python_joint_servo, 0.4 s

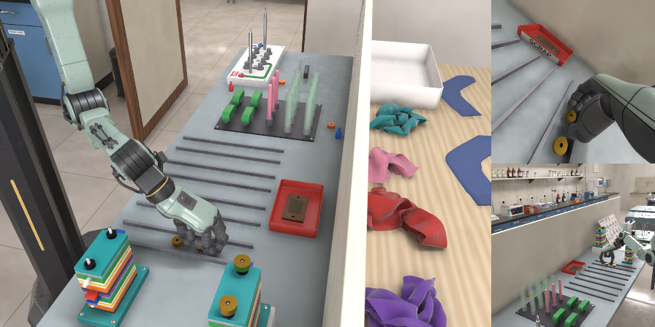R joints 72 8 94 24 -74 -43, 333 -462 22, 0 0 -100, 86 -50 0, 42, tips 20 26 148, 31 87 150, 8 87 150, -13 49 80. Torso joints 681. Base. Camera 263 -1124 731, 21 78 -59, 96 -27 -1
arm.servo_j([1.251, 0.145, 1.633, 0.425, -1.288, -0.742])
arm.gripper.move(0.042)
arm.move_thumb(0.020, 0.026, 0.148)
arm.move_index(0.031, 0.087, 0.150)
arm.move_middle(0.008, 0.087, 0.150)
arm.move_ring(-0.013, 0.049, 0.080)
torso.move(0.681)
base.move(0.000, 0.000, 0.000)

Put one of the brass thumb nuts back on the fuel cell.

arm.servo_j([1.252, 0.144, 1.633, 0.425, -1.286, -0.743])
arm.gripper.move(0.033)
arm.move_thumb(0.020, 0.030, 0.148)
arm.move_index(0.031, 0.083, 0.150)
arm.move_middle(0.008, 0.082, 0.150)
